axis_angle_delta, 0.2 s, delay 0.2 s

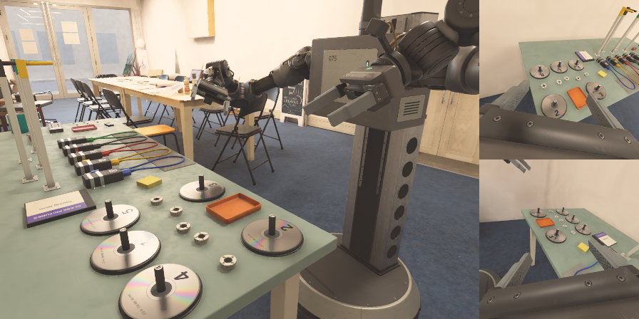R 510 -241 192, 45 82 -35, 86 -29 43, 110. L 529 314 255, 82 -30 -48, -36 -93 -5, 110. Camera 906 703 354, -45 -83 -33, -88 48 -1

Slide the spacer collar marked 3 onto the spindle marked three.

left position: 0.8 -0.5 -1.0; rotation: 0.13 0.89 0.43 2.3; gripper: 7.0
